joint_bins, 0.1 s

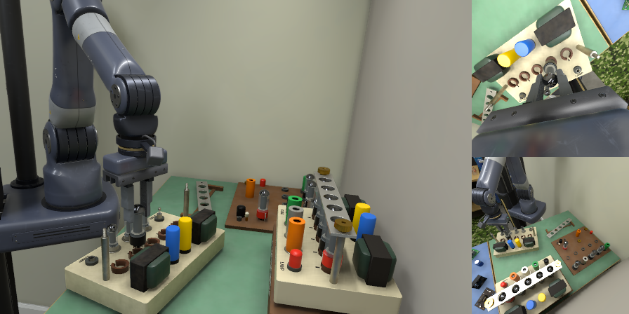R joints 75 20 98 0 61 -11, 157 -367 946, 0 0 -100, -90 -44 0, 27. Torso joints 449. Base. Camera 33 -991 1255, 44 85 -29, 89 -44 7

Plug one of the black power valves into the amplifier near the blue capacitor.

128 130 129 128 125 129 3 128 128 128 128
